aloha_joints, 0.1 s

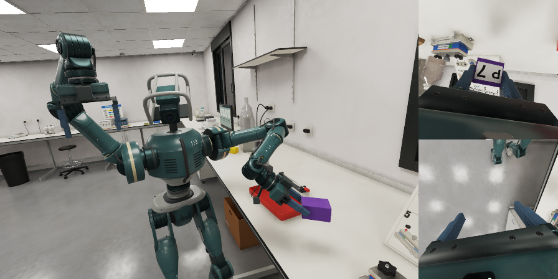R joints -1 146 33 80 -32 115 -158, 321 -303 1392, 0 0 -100, 0 100 0, 110. L joints 109 38 -115 110 51 -94 115, 548 263 1061, 58 54 -60, -68 74 0, 56. Torso joints 419. Base. Camera 935 -253 1463, -87 42 -24, 45 89 -9
[1.907, 0.668, -2.009, 1.912, 0.896, -1.647, 2.003, 0.51, -0.021, 2.548, 0.574, 1.395, -0.561, 2.011, -2.750, 1.00, 0.419, 0.000, 0.000, 0.000]

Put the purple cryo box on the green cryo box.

[1.899, 0.654, -2.004, 1.899, 0.909, -1.673, 2.026, 0.40, -0.020, 2.547, 0.574, 1.395, -0.561, 2.011, -2.750, 1.00, 0.419, 0.000, 0.000, 0.000]
